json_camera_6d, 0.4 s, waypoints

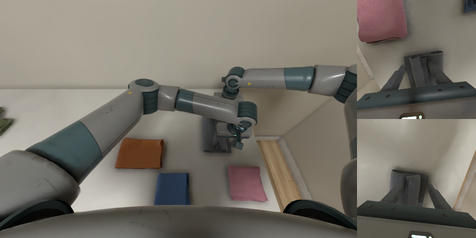R 227 -2 765, -1 63 78, 100 4 -3, 80. L 219 119 682, 0 51 86, -100 -4 3, 80. Base. Head 0 55. Camera 1488, 0 -57 -82
{"right": {"position": [0.227, -0.002, 0.765], "rotation": [0.052, -0.777, 0.627, 0.999, 0.045, -0.028], "gripper": 0.080}, "left": {"position": [0.219, 0.119, 0.682], "rotation": [-0.052, 0.857, -0.513, -0.999, -0.044, 0.028], "gripper": 0.080}, "base": [0.000, 0.000, 0.000], "head": [0.000, 0.960]}

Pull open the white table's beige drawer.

{"right": {"position": [0.268, -0.014, 0.746], "rotation": [0.055, -0.778, 0.626, 0.993, -0.021, -0.113], "gripper": 0.080}, "left": {"position": [0.259, 0.108, 0.662], "rotation": [-0.047, 0.859, -0.510, -0.993, 0.014, 0.116], "gripper": 0.080}, "base": [0.000, 0.000, 0.000], "head": [0.000, 0.959]}
